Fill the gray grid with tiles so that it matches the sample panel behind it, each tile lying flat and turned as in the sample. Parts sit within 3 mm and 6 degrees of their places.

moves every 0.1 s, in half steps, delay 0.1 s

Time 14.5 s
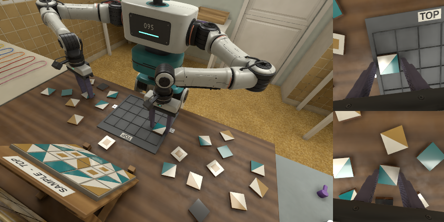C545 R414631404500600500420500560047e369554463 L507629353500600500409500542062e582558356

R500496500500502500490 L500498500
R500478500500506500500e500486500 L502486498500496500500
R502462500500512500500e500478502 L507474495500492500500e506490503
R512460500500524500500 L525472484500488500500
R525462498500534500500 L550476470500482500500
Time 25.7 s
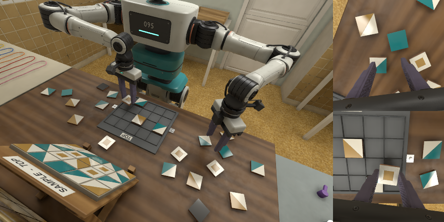C545 R471621386499600501414499552047e402547415 L563623333500600500524500403062e618555384

R526500480498488500500 L545502483498490498500
R514500488498492500500 L526502490498494498500
L511500496
hold
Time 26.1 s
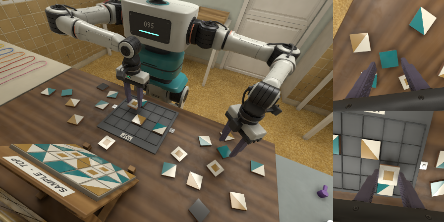C545 R477622381500600500410500543047e408548412 L574623329500600500531500405062e620555388

hold
R500500500
R500502500 L500504500
R500516500 L500516500
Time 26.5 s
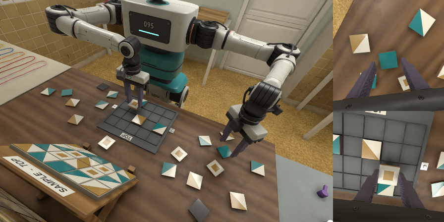C545 R477622381500600500410500543047e408548412 L575623328500600500532500405062e620555388

R500528500 L500530500
R500530502 L502532502
R500526502 L500526500
R500518500 L500518500
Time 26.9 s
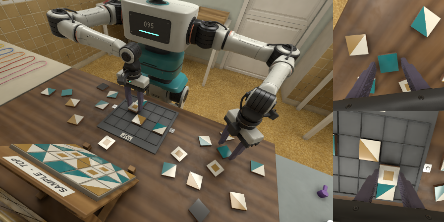C545 R477627381500600500410500543047e408550411 L575629329500600500532500405062e620555388

R500510498 L500512500
R500504500
hold
hold
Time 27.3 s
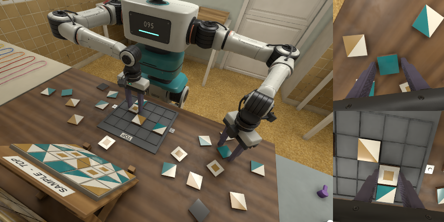C545 R477629381500600500410500543047e409552411 L575631329500600500532500405062e620555388

R500500500500500500515 L500500500500500500460
L500500500500500500460
L500500500500500500460
hold
hold
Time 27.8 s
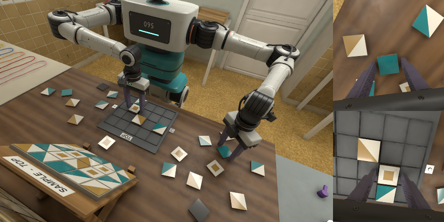C545 R477629381500600500410500543062e409552411 L575631329500600500532500405062e620555388

L500500500500500500460
R500498500 L500496500500500500490
R498486500500502500500 L500480502500502500490
R496474501500504500500 L495462503500504500490
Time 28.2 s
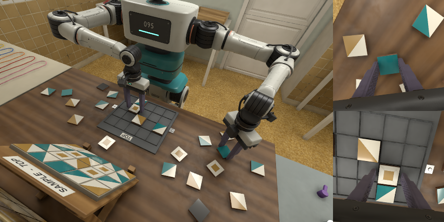C545 R477629381500600500410500543062e409552411 L575631329500600500532500405047e620555388

R481470505500508500500 L481456515500508500500
R464472508500514500500 L463460526500512500500
R445480515500518500500 L440472540500518500500
R428488518500522500500 L424482552502520500500
